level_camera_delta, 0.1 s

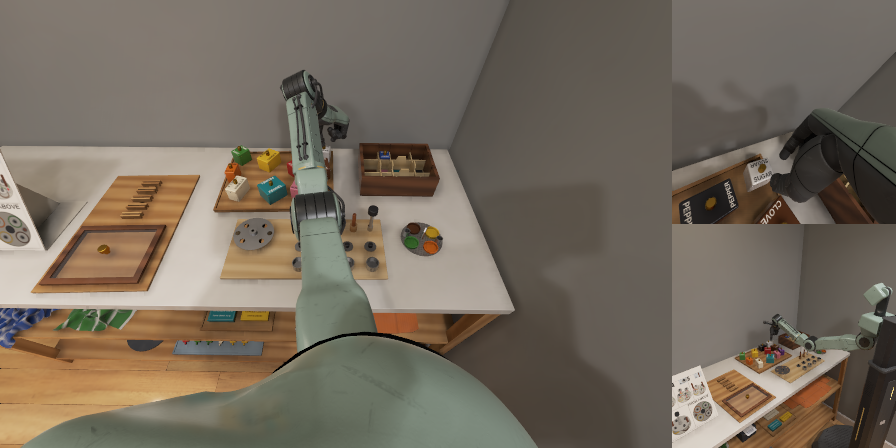R -27 520 784, -10 99 14, 80 0 60, 14, tips 19 33 148, 21 79 150, 8 52 89, -13 48 79. Base. Head 20 52. Camera 624, 0 78 62, 100 0 0

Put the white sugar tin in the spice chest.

R500505500500500501499t500500500i500500500m500499500r500500500 B500500500 E499500
